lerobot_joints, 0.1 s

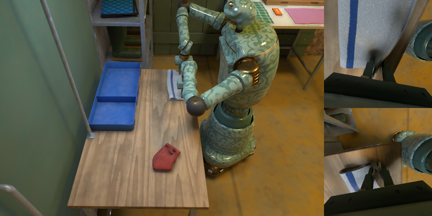R joints 119 31 -119 129 -117 77 -17, 387 -116 820, 3 1 -100, -100 -5 -3, 23. L joints 90 36 -89 130 112 -112 42, 382 114 820, 3 0 -100, -100 -4 -3, 23. Torso joints 214. Base. Camera 525 1145 1796, 0 -69 -72, -100 0 1
{"right_j1.pos": 118.9, "right_j2.pos": 30.8, "right_j3.pos": -119.5, "right_j4.pos": 129.4, "right_j5.pos": -116.8, "right_j6.pos": 76.6, "right_j7.pos": -17.4, "right_grip.pos": 21, "left_j1.pos": 89.7, "left_j2.pos": 36.4, "left_j3.pos": -88.8, "left_j4.pos": 130.2, "left_j5.pos": 111.6, "left_j6.pos": -112.1, "left_j7.pos": 42.4, "left_grip.pos": 21, "t1.pos": 213.8, "forward.pos": 0.0, "left.pos": 0.0, "turn_left.pos": 0.0}

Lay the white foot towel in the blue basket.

{"right_j1.pos": 118.3, "right_j2.pos": 30.4, "right_j3.pos": -119.6, "right_j4.pos": 126.3, "right_j5.pos": -114.7, "right_j6.pos": 76.4, "right_j7.pos": -20.7, "right_grip.pos": 16, "left_j1.pos": 88.4, "left_j2.pos": 36.3, "left_j3.pos": -87.3, "left_j4.pos": 127.2, "left_j5.pos": 112.6, "left_j6.pos": -112.6, "left_j7.pos": 39.9, "left_grip.pos": 16, "t1.pos": 213.3, "forward.pos": 0.2, "left.pos": 0.0, "turn_left.pos": 0.0}
